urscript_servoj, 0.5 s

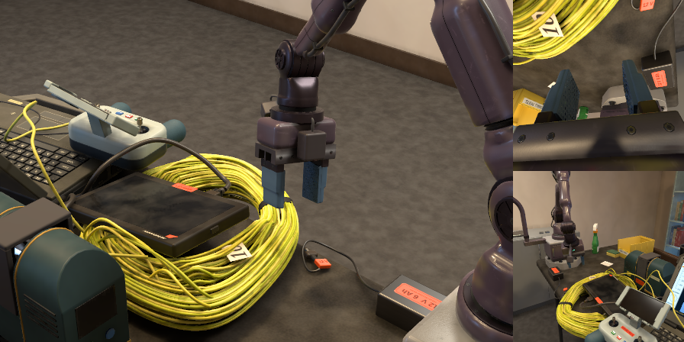R joints 12 35 -4 108 15 51 -8, 353 -66 148, -17 22 -96, -34 -93 -15, 52. Camera -229 692 745, 56 -65 -51, -75 -66 2
servoj([0.2114, 0.6122, -0.0710, 1.8792, 0.2659, 0.8970, -0.1350])
rq_move(114)

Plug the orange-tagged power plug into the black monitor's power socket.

servoj([0.2532, 0.6588, -0.0758, 1.8683, 0.2784, 0.8926, -0.1649])
